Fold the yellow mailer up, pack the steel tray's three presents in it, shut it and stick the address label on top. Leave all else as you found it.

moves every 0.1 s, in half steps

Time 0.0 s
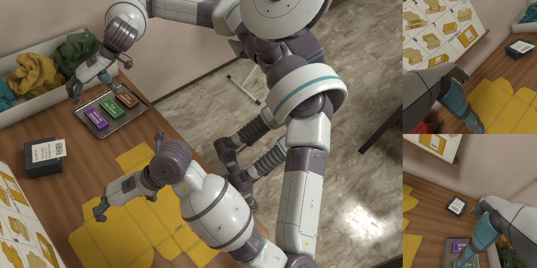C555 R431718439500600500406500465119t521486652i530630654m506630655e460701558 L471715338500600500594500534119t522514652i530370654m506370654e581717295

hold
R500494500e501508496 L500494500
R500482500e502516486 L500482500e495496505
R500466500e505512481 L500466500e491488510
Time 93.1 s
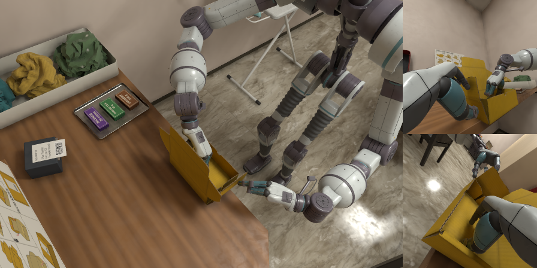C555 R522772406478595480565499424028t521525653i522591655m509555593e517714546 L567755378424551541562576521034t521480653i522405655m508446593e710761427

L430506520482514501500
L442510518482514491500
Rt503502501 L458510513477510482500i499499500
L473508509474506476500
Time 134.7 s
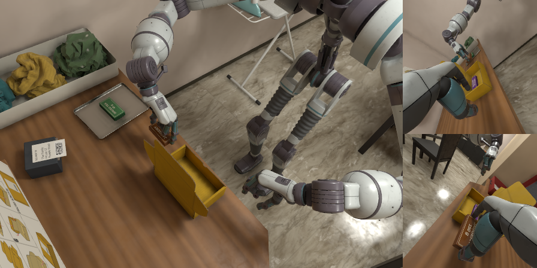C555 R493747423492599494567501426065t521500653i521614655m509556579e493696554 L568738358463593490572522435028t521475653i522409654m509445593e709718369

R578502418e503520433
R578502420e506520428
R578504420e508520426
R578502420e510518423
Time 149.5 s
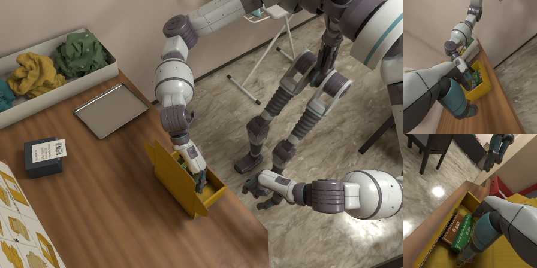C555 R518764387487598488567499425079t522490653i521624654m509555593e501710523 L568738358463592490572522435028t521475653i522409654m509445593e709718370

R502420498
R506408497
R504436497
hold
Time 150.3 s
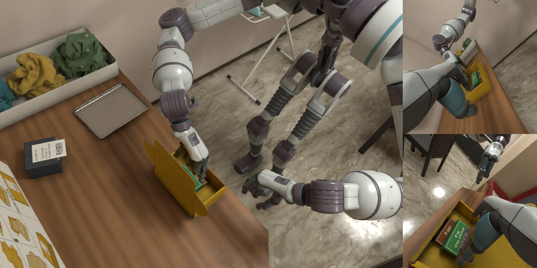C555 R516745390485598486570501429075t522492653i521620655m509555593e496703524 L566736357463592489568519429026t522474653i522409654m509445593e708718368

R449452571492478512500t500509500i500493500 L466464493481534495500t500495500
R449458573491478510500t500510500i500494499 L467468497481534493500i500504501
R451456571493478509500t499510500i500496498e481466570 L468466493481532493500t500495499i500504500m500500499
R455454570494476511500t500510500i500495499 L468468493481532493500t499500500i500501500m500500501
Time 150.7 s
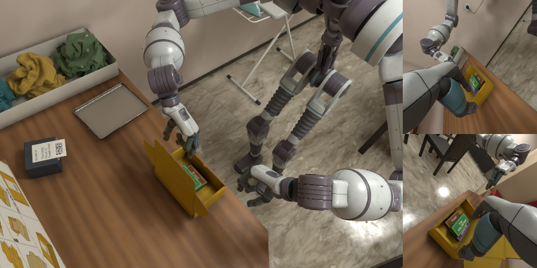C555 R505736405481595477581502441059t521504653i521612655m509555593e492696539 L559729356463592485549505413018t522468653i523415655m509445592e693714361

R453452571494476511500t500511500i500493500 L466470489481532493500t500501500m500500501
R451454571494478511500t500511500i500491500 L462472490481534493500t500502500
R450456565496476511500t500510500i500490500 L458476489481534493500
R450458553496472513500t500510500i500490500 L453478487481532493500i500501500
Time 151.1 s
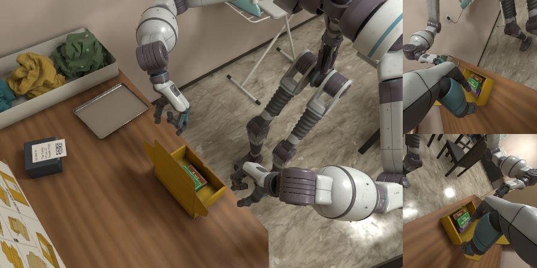C555 R495726419477592469589507456040t521517653i521600655m509555593e490690553 L551723353463591481525490404020t521470653i523414655m509445593e677709356

R455464524500470514500t500509500i500489500 L449482484481532493500
R461474494505470515500t500509500i501489500 L444486483480532491500
R468482467509470517500t500508500i501494500e485474436 L440488480480532491500
R470488452511470516500t500502500i501494500e487472419 L438490478480532491500
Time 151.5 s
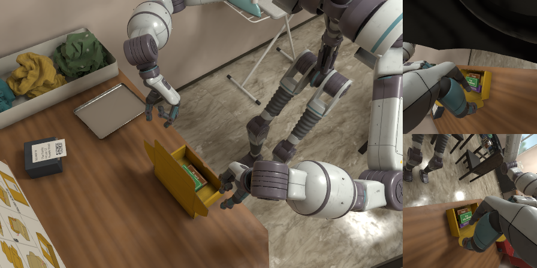C555 R487721417474590466596519478024t521528653i522589655m509555593e488685548 L539720350463590477500475403019t521470653i523414655m509445593e658703353

R475488445511470516500t500503500 L438490478480532491500
R477490445511470518500i500496499 L444490481481528493500
R477490445511470518500t501509498i501491498m500500497 L466492489487518496500
R477490447509472517500t500501500i499500500m500499500
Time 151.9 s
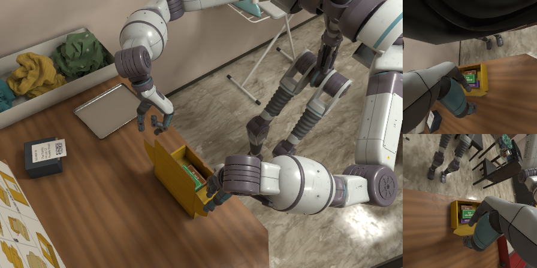C555 R481719407472590466595530499017t522531653i523583654m509555592e487680529 L529718346462589474482466408019t521470653i523414655m509445593e642696353

R488492465506482511500m500500501
Ri499504501
hold
hold
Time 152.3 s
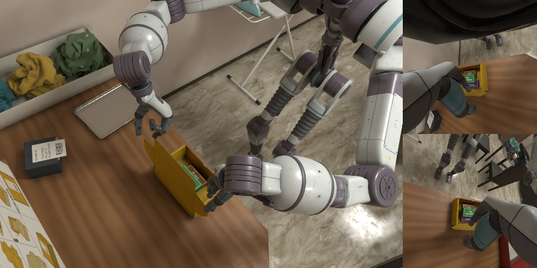C555 R480718403470589466594534507019t521530653i522586655m509555593e487678522 L529718346462589474482466408019t521470653i523414655m509445593e642696353

R498500500
hold
hold
hold
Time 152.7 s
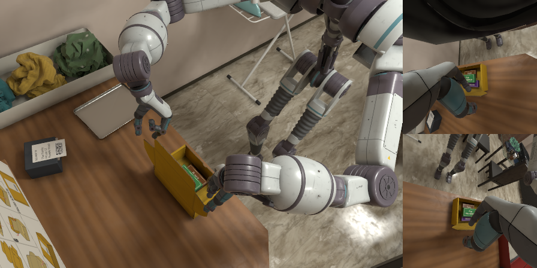C555 R480718402470589466594534507020t521530653i522586655m509555593e487678522 L529718346462589474482466408019t521470653i523414655m509445593e642696353

hold
hold
hold
hold
L498500498
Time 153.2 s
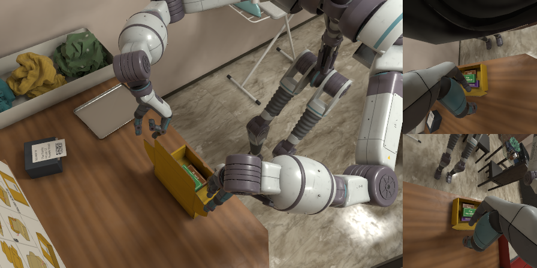C555 R480718403470589466594534507020t521530653i522586655m509555593e487678522 L529718346462589474482466408019t521470653i523414655m509445593e642696353

hold
L498500500
hold
hold
R500520502t500503500i500498500 L500520500500498500500t500499500i500502500
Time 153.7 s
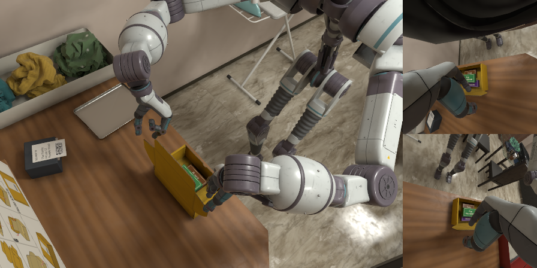C555 R480718403470589466594534507020t521530653i522586655m509555593e487678522 L529718346462589474482466408019t521470653i523414655m509445593e642696353

R498540502t500506500i501495500 L500540502t500496500i500505500
R498550502t500506500i501495500 L500550502502498500500
R496544501t500505500i501495500 L498546500t500496500i501505500
R498546500t500505500i500495500e503514508 L500546502502498502500t500496500i501505500
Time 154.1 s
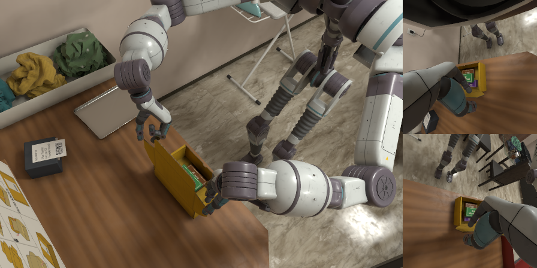C555 R479727403470589466594534507011t522536653i523580655m509555593e488682523 L529727346463589474484466407013t522466653i523420655m509445593e644700354

R498544502t500505500i500495500 L502544502i501505500
R498526502t499505500i500495500 L502526502500498500500t499497500i500505500
Rt500505500i501495500 L500508500t499496500i500505500
Rt500505500i501495500 Lt500496500i500505500
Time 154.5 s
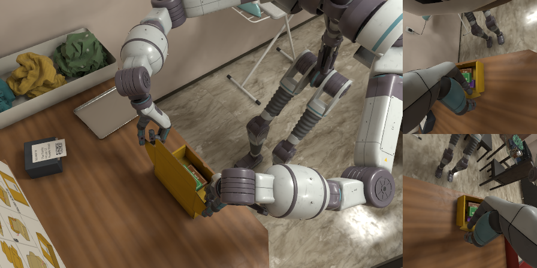C555 R479733403470589466594534507002t521542654i524574655m509555593e488684524 L529733347463589474485467407005t521462653i524426655m509445593e645703355

Rt500506500i501495500 Lt500496500i500505500
Rt500501500i500498500 Lt500496500i500505500
Rt501509497i501491497m500500498 Lt500501500
Rt502518493i503483493m500499496 Lt501493498i501508497m500500498
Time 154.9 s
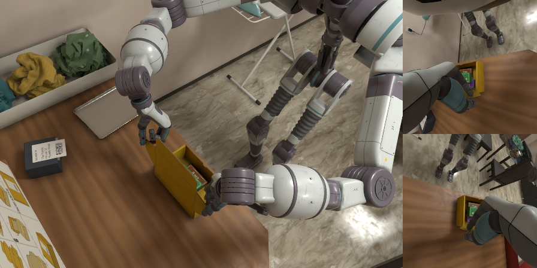C555 R479733403470589466594534507000t521544654i524571655m509555593e488684524 L529733347463589474485467407001t521459653i524430656m509445593e645703355

R502500500498502500500t503524491i504478491 L500500502502498502500t502484494i503516493m500501496
R509500503495514495500t503521492i504478491m500500496 L505500507507486505500t503476492i504521491
R516500510490526489500m500500496 L511500514512476508500t503479493m500500496
R522500512488530488500m500500496 L513500520514470510500m500500496
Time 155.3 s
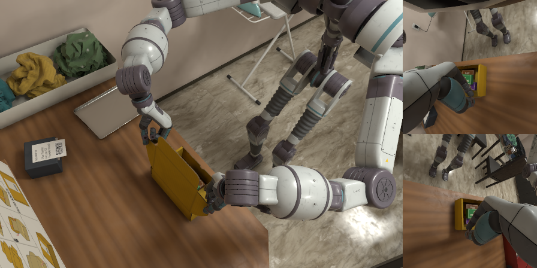C555 R481734404470589466595530497000t521549652i526568654m509554587e489686528 L530734348463589475495471404000t521454652i526435654m509446589e648706356

R522498511488530488500m500500496 L514498522514470510500i503518492m500500496
R522500509488530486500 L512500522514470512500m500500496
R523502506487530484500m500500496 L508502521516470512500t505480493m500500496
R523502502488532486500 L504504522516470510500
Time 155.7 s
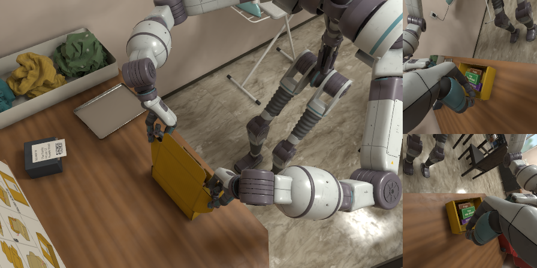C555 R486734406472589465594519473000t520548652i527566654m509554582e490691537 L533733353462589476518482403000t520454652i531440652m509446583e657712358

R524500498488532486500t505520492m500501497e506516537 L500502524516470510500t506479492i497513494m500500496
R524500496488530486500e508514535 L496502527516470510500
R526500496487530484500e510518533 L496502527516470510500
R524502496487530484500 L498502523516470512500t509479493i502512495m500498498
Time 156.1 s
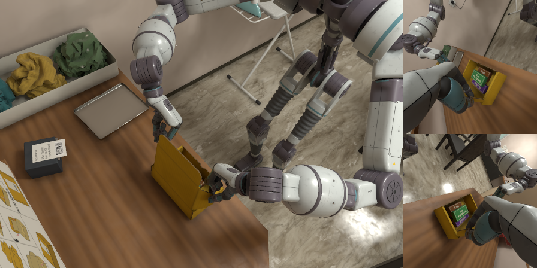C555 R490733406473590465587506451000t521549652i527566654m509555580e492694545 L533733357462590478541495409000t518454652i526439653m509446580e663717361

R523502494488530486500 L498504523516470512500t510478492
R521500492486530488500 L493502521514470512500
R519502491486530488500 L491502520512470512500
R516504489486532490500 L489504520510470512500
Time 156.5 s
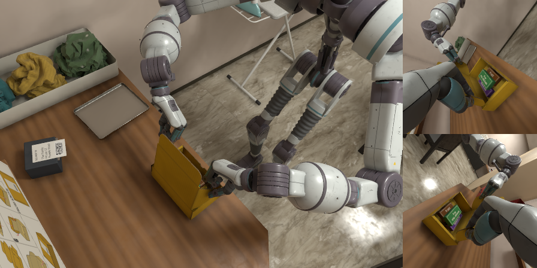C555 R495734405474589463573493432000t522549652i527566654m509555580e494699551 L532734362460589479560508421000t519454652i526438653m509444578e669724366

R518504487486532490500 L489504518511470514500
R518504487486530490500 L489504518512470514500
R518504489484530490500t505519493m500501499 L491506518510468512500
R521506490483530493500 L493508521507470515500t510479492
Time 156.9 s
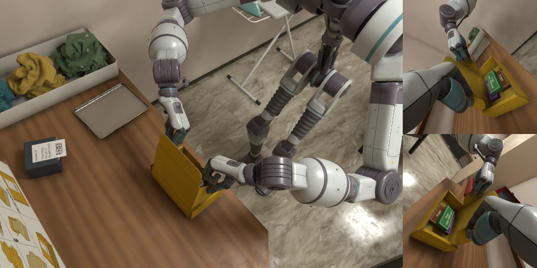C555 R498735402472588461554481418000t522550652i526566654m509556579e497704555 L530735365458588477576520438000t519454652i526438653m509444578e674731372

R522512496481528497500 L498514525503474520500
R528522508479516510500 L513524528492484524500
R534530519475506522500 L525532528480496526500
R535536525476500528500 L531538529474502527500
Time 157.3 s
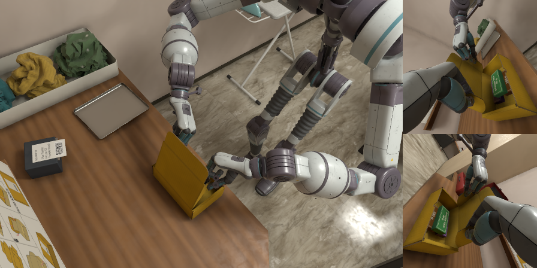C555 R503738403462580453544470415000t522550652i526567654m509556579e505714563 L531738370448579468579530446000t519453652i525437653m509444578e684739382

R531538527479496530500 L529540526474504525500
R525540526483490533500 L526540520471508519500
R518540523488488535500 L525540514468512513500
R512542520491488534500 L522542511467512512500t511479493
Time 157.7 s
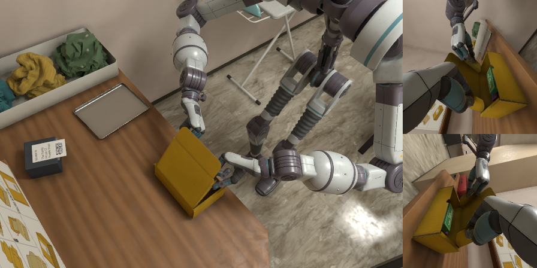C555 R507745408449563441555471422000t522550652i526567654m509556579e513721573 L537745373435563456571529436000t520453652i525437653m509444578e699740388

R510544521493488534500 L522544509467512512500
R507546519494488536500 L519546507467510512500
R507544517493490534500 L517544503469510511500
R504530510495494521500 L508530501481506507500
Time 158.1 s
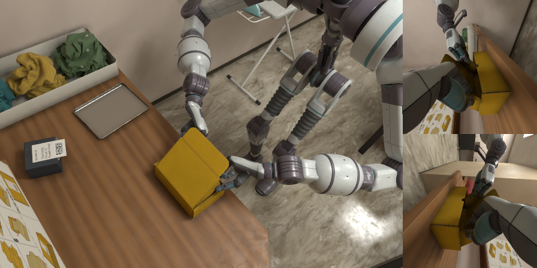C555 R509753412441546434566481428000t522550652i526567654m509556579e519724580 L541753375427545449564519426000t520453652i525436654m509444578e708736387

hold
L500502500
L500502500
Rt505517494
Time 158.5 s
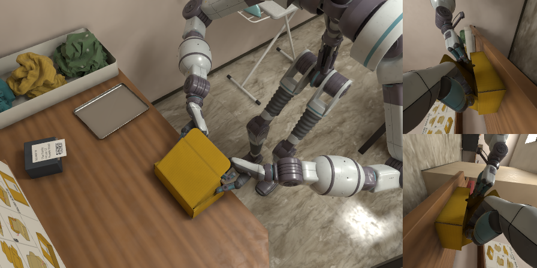C555 R509754412440543433568483428000t522550652i526567654m509556579e520725580 L541754375426543448563518424000t520453652i525436654m509444578e710735386

Rt502508498i500491497 Lt512480492
Rt499500500i500501500
Rt500499500
hold
Rt501500500i500500499
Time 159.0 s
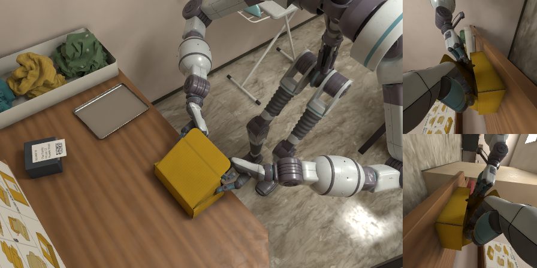C555 R509754412440543433568483428000t522548652i526569654m509556579e519725580 L541754374426543448563518424000t520453652i525436654m509444578e709735386

Rt501499500i500501500
Rt500495499i499506500m500500501
Rt500491500i498508501m500499506
Rt500490501m500498509
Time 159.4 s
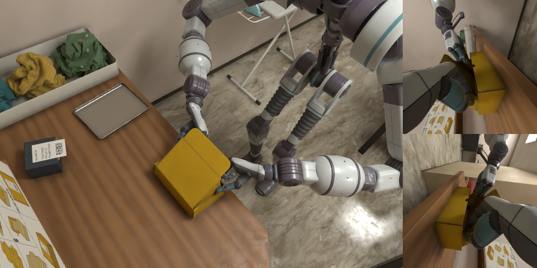C555 R509754412440543433568483428004t522540652i525575655m509555583e519725580 L541754375426543448563518424000t521453652i525436654m509444578e709735386

Rt500492501i499504501m500498509
Rt500498501i499502500m500500507
Rt500501500m500499504
Rt500502500m500500503
hold
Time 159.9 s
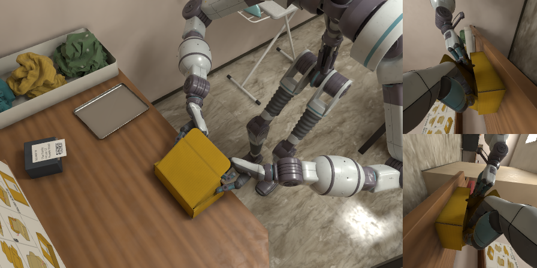C555 R509754412440543433568483428008t522537653i524578655m509553592e519725580 L541754375426543448563518424000t521453652i525436654m509444578e709735386

R510494512m500501501 Lt513480492
R529484530
R532476547501500494500
R516470558503500483500
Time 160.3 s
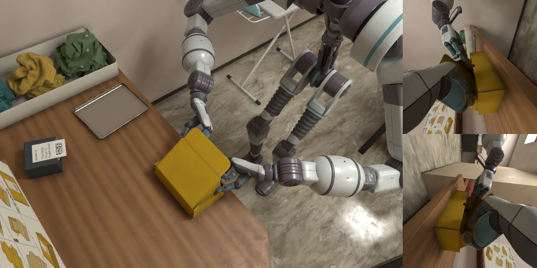C555 R513751418441544433567482428008t522537653i524578655m509554593e521724586 L541754375426543448563518424000t522453652i525436654m509444578e709735386

R496470561506500475500
R479470558509502468500
R478470550508506464500
R486462539504510465500
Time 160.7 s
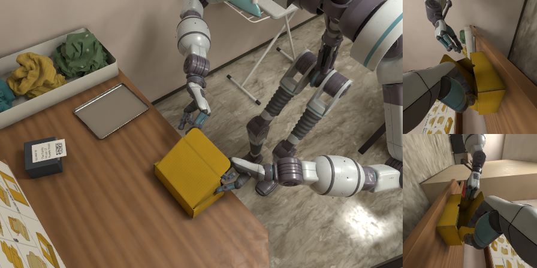C555 R512745430451560437561472426008t522537653i524578655m509554593e515708596 L541754375426543448563517424000t522453652i525436654m509444578e709735386

R496458527503516467500
R505452515501520469500
R510450511501524471500
R511448506499526472500
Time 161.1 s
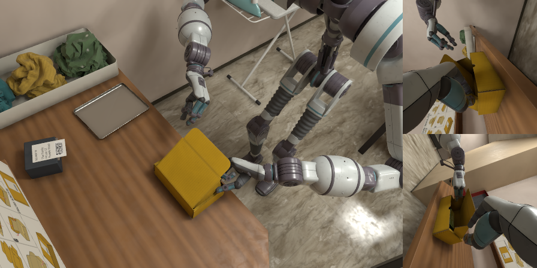C555 R513736435458571444542460418008t522537653i524578655m509554593e517708600 L541754375426543448563518424000t522453652i525436654m509444578e709735386

R511450504500526474500
R512454502500526474500
R513460494500526476500
R517468483500528478500
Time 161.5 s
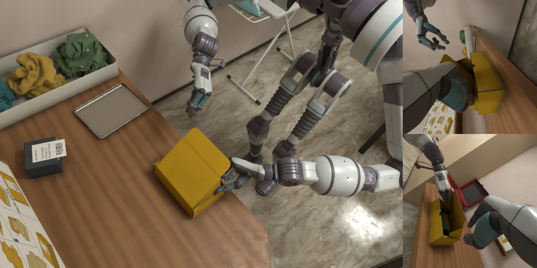C555 R515726436463579451517454413008t522537653i524578655m509554593e522718596 L541754375426543448563517424000t522453652i525436654m509444578e709735386

R519478470501530480500
R521486458501532482500
R524492449501534484500
R525496445503534483500
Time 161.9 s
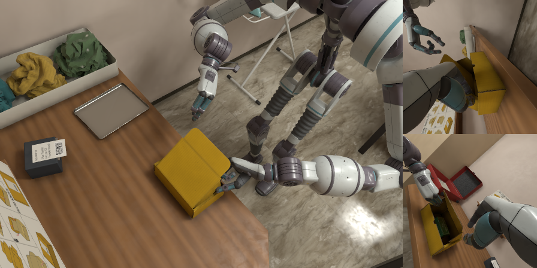C555 R519723430465584459493454411008t522537653i524578655m509554593e530737577 L541754375426543448563517424000t522453652i525436654m509444578e709735386

R525496445503532483500
R525496445503532483500
R525496445503532483500
R525496443501532484500
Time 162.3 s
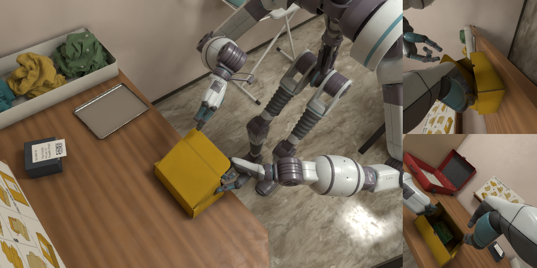C555 R525722418470590470463459417008t522537653i524578655m509554593e539750550 L541754375426543448563517425000t522453652i525436654m509444578e709735386

R525496443501532484500
R525496445503532483500e538516378
R526498447505532483500e524502389
R526502449505532483500e508490401
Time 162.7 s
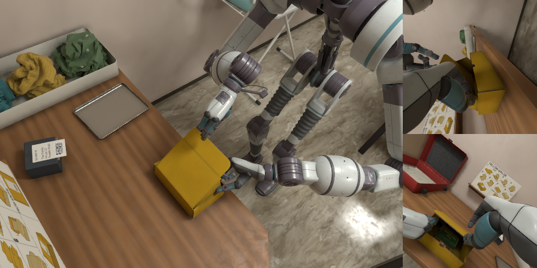C555 R530722407476595478439468428008t522537653i524578655m509554593e547754525 L541754375426543448563517425000t522453652i525436654m509444578e709735386

R529516467504526487500e486482441
R531534493505514491500e476486490
R522534509505506493500e486494512
Re497500507
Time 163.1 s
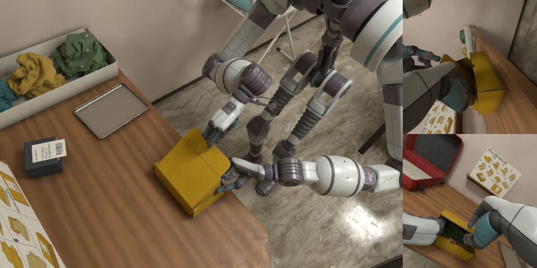C555 R536727404481597484427475436008t522537653i524578655m509554593e545751519 L541754375426543448563517424000t522453652i525436654m509444578e709735386

hold
R500502498
hold
hold
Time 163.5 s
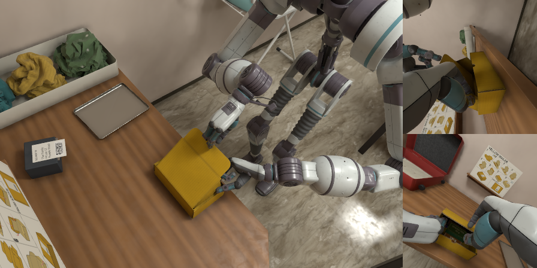C555 R537728404482597484427476436008t522537653i524578655m509554593e545751519 L541754375426543448563517424000t522453652i525436654m509444578e709735386

R502502502 Lt508486495i502511496
R504506501500502500500 Lt502496499i500503499
R504508499 Lt500501500i500499500
R502506500
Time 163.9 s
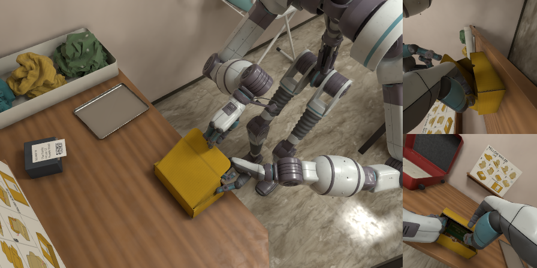C555 R537728404482597484427476436009t522537653i523578655m509554593e546752519 L541754375426543448563517424000t522454652i525435654m509444578e709735386

R502504500 Lt501500500i500499500
L503498504t501500500
L519490517t501503500i500497500
L541480528t500507500i498490500m500501505
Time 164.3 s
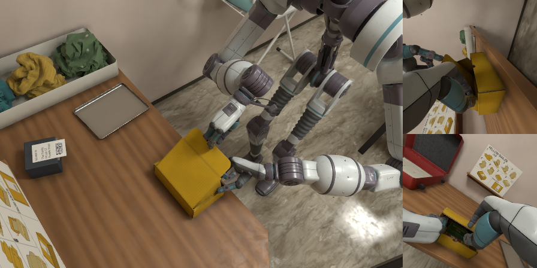C555 R537729404482597484427476436009t522537653i523578655m509554593e546752519 L542754375426543448563517424000t522456653i525434654m509444578e711735387

L560472516510502496500t500512500i498486501m500502509e555470499
L568470493521502492500t499513501i498485501m500501505e561436467
L568470468531500489500t499512500i498487500m500502505e561402437
L560474456534500486500t500511501i499488500m500502505e550384425
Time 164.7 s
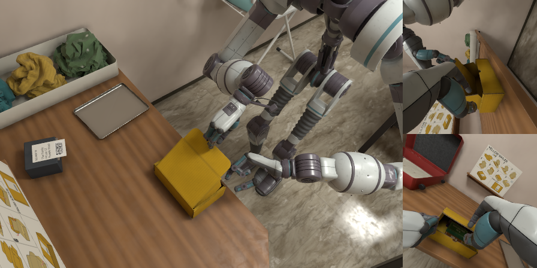C555 R538729404482597484427476436009t522537653i523579655m509554593e546752519 L557748376428553455564524427019t521471653i523416655m509446586e724723382

L536474449534496486500t500511500i499489500
L511474454536492488500t500511500i499489500m500500503
L485474460535488490500t500511500i499489500m500498503
L467470463533486490500i500492500
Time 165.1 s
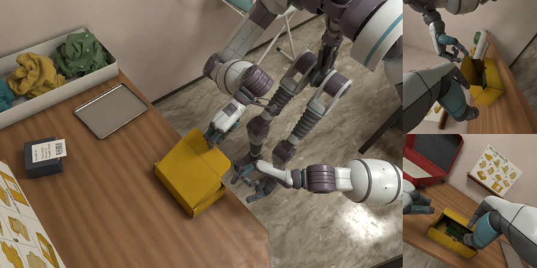C555 R538729404482597484427476436009t522537653i523579655m509554593e546752519 L560743367436569467570536438040t521484653i521401655m509447591e725712373

L460472464533484490500t500503500
L458472464533484490500
L458474464533484490500
L458472466533484490500
